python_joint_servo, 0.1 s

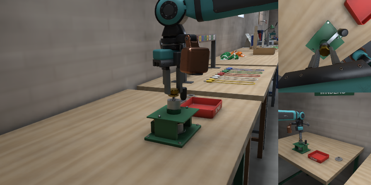R joints 13 4 92 0 84 -136, 680 -140 143, 0 0 -100, -83 -55 0, 32. Camera 678 568 302, 15 -96 -23, -99 -14 -5
arm.servo_j([0.222, 0.062, 1.611, -0.002, 1.465, -2.379])
arm.gripper.move(0.032)

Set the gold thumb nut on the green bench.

arm.servo_j([0.222, 0.084, 1.556, -0.002, 1.499, -2.233])
arm.gripper.move(0.000)
